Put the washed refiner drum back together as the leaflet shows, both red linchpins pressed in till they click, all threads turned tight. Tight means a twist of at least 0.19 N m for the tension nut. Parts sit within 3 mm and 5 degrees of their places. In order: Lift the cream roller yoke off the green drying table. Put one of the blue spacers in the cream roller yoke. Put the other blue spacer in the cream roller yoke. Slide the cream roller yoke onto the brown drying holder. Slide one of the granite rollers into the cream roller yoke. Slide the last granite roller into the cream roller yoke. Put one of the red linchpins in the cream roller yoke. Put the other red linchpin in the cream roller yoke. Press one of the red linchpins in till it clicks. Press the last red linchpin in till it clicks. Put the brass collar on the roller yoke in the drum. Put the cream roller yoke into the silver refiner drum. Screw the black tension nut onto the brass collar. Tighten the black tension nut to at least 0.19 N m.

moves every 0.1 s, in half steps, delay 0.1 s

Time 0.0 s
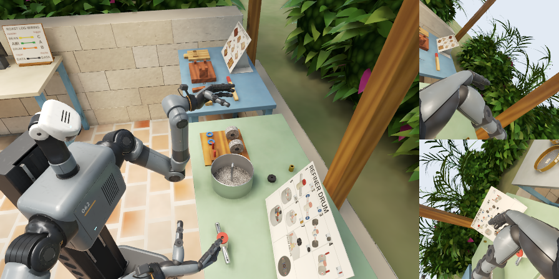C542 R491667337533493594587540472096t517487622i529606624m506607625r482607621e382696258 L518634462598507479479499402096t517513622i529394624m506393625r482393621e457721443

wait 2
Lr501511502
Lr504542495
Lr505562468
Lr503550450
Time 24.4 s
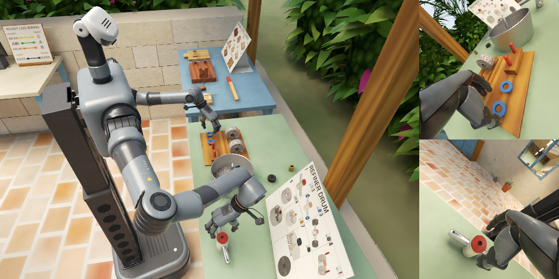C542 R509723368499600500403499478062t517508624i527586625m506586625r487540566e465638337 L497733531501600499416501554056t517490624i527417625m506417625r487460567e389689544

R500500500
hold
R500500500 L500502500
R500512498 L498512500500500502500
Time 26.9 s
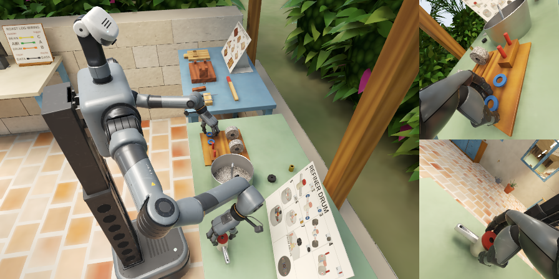C542 R509734367499600500403499476043t517516624i526576625m506576625r487540566e465645339 L496742531499600500416499554038t517482624i526427625m506427625r487460567e389690543

Rt500504500i500500499m500501500 Lt500495500i500505500m500505500
R500500500t500499500i500499500m500499500 Lt500499500i500501500m500501500
Rt500512498i500494499m500493498r500501499 Lt500491498i500504499m500504498r500500499
Rt502524494i499487498m500487496r500500497 Lt501482496i499507498m500507497r500500497
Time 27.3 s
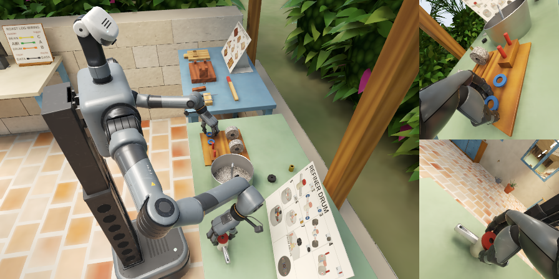C542 R509734367499600500403499476040t517518624i526574624m506575625r487540566e465645339 L496742531499600500416499554034t517481624i526430625m506430625r487460567e389690543

Rt503533490i499483496m500484494 Lt502477494i499510497m500510496
Rt502529491i499485496m500486495r500500497 Lr500500497
R500490500t502523494i499488497m500488496r500500497 L500490500i499511497m500511496r500500497
R500474500r500500497 L500474500r500500497
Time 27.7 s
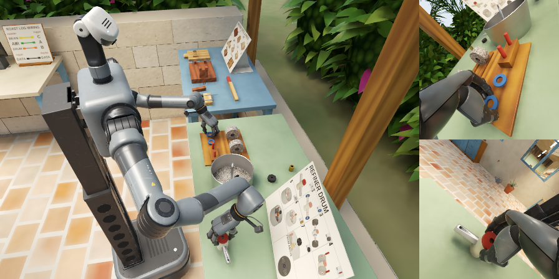C542 R509734367499600500403499476035t517521623i526572624m506573624r487540563e465645339 L496742531499600500416499554031t517478624i526431624m506430624r487460563e389690543

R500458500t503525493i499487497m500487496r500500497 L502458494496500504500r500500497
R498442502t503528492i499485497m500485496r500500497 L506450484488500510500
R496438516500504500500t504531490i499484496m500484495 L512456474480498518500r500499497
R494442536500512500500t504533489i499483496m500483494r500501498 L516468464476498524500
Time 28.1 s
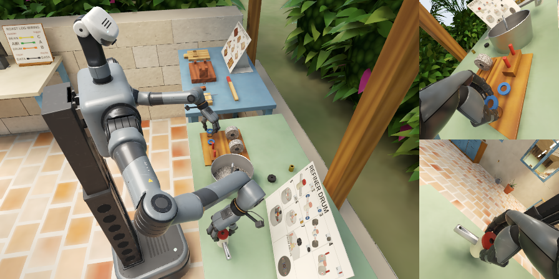C542 R509725367500600500403500476035t516521623i526572625m506573625r487540559e465639337 L497733528494600494416498554031t517478624i526431624m506430624r487460559e391689544

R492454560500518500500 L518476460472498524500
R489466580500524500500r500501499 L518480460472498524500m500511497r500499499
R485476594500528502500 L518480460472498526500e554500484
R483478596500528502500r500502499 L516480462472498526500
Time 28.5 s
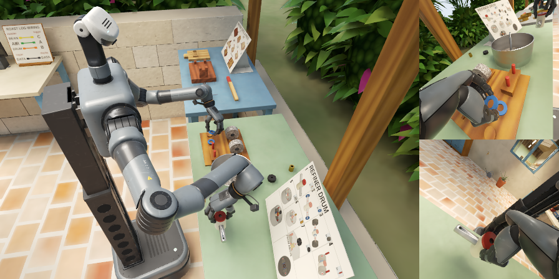C542 R506716382500600499400500492033t517522623i526569624m506574625r487541557e466637337 L501728519476593474415493553031t517478624i526431624m506430625r487458557e403688544

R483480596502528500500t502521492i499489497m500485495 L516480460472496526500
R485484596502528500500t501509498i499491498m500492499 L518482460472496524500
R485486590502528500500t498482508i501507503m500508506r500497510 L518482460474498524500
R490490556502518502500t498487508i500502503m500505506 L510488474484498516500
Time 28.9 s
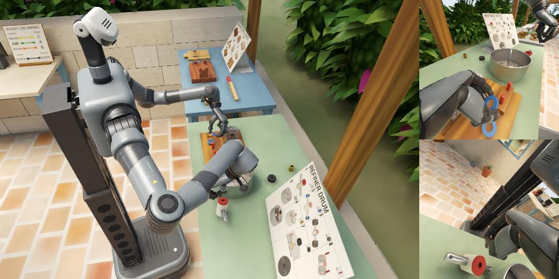C542 R503712403500600499401500513000t519548617i525558622m506553619r486543557e470644341 L504723510460579454416489553031t517478624i526431624m506430625r487458557e414687540

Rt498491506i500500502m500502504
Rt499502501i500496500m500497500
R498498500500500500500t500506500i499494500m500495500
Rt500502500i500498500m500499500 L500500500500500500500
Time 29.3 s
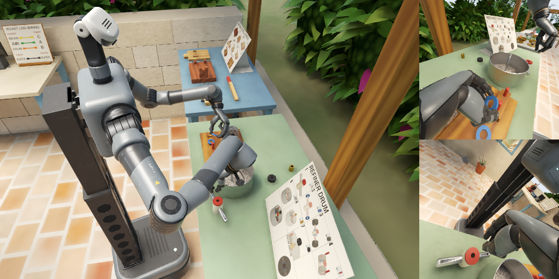C542 R502711408499600500402499518003t517538624i525558625m506557624r487540566e471647342 L505722507457575450416487553031t517478623i526431624m506430625r487458557e417686539

R502506502500492500500t500491500i501506500m500507500
R506514504500482500500t500484500i501513500m500514500 L500500500
R508520506500474500500t500481500i501515500m500517500e522510518
R508524506500466500500t500482500i502517500m500517500e528504520
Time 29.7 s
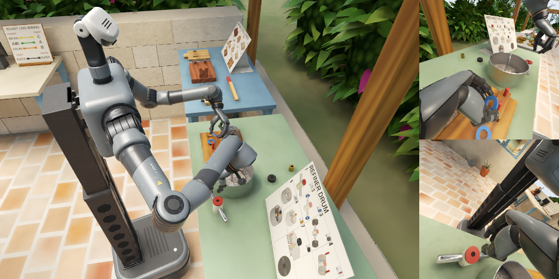C542 R502713408499600500400499509021t517529624i525566625m506566624r487540566e472649344 L505722507457575450416487553031t517478623i526431624m506430625r487458557e417686539

R508526504500462498500t500482500i502517500m500517500e530498520
R506526504500462498500i501513500m500512500e528496518
R506524500500464500500e526494518
R506526496500464500500e522494516
